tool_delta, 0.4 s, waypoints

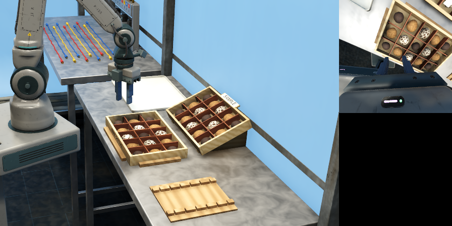R -128 713 1695, 1 100 0, 79 -1 -61, 37. Base. Camera 1706, 2 41 91, 100 -4 0

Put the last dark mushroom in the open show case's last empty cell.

R484541435500499535540 B500500500
